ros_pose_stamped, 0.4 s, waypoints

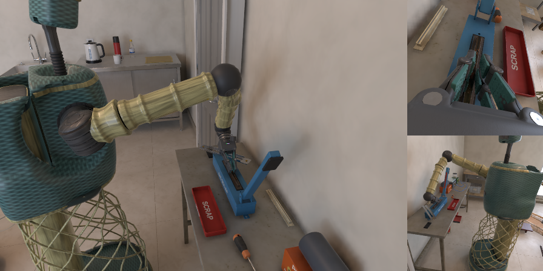R 674 -259 110, -24 -78 -58, -95 30 -2, 11. Base. Camera 16 -1159 884, 43 77 -47, 87 -49 0
pose: {position: {x: 0.6744, y: -0.2589, z: 0.1097}, orientation: {x: 0.522, y: -0.720, z: 0.276, w: 0.364}}
gripper: {position: 0.0112}
base: {forward: 0.0000, left: 0.0000, turn_left: 0.000}

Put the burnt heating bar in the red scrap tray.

pose: {position: {x: 0.6731, y: -0.2582, z: 0.1327}, orientation: {x: 0.522, y: -0.720, z: 0.277, w: 0.364}}
gripper: {position: 0.0003}
